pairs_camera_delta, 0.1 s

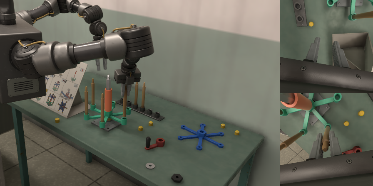R -68 1 1385, -13 81 57, 93 -10 36, 15. L -205 -136 1615, 6 97 24, -80 19 -56, 29. Base. Camera 766, 6 -91 -40

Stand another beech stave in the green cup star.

R: position x=-2 y=+14 z=+7 rotation rx=+0.0 ry=+0.0 rz=+0.1 grip=-15 | L: position x=+0 y=+0 z=+0 | base forward=+0 left=+0 turn_left=+0.0
